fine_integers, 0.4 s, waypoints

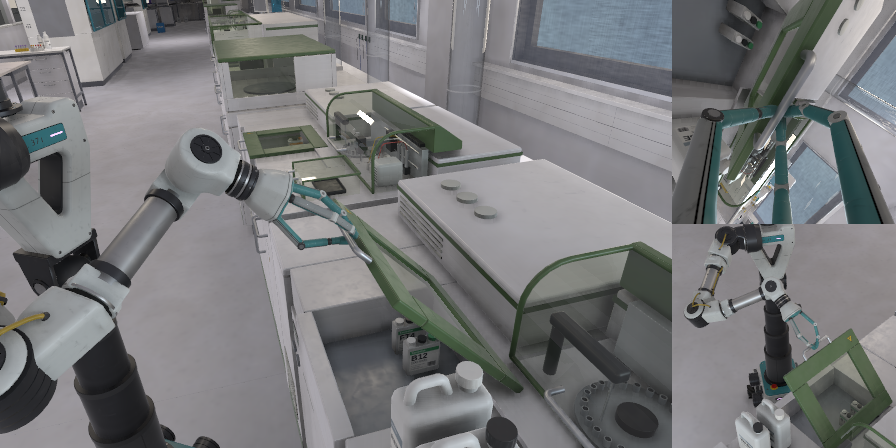R 636 67 1231, 69 44 -57, 48 31 82, 3, tips 0 -14 198, 4 -3 197, -2 -4 198. Base. Camera 839 -619 1628, -29 84 -47, 95 30 -4
63563,6725,123077,11795,21476,11167,297,0,-1406,19792,401,-297,19744,-216,-406,19820,0,0,0

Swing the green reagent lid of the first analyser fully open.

71236,11520,130495,12073,21791,10699,5785,0,1974,18304,-3584,-2033,17261,3925,-2282,17054,0,-9,1
